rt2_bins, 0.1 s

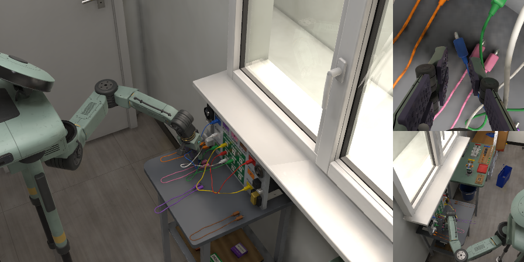R 744 -79 809, 29 7 -96, 43 -90 6, 25. Base. Camera -63 -1390 2361, 39 63 -68, 84 -54 -1

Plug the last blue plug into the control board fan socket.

0 130 128 126 123 130 138 202 128 128 128
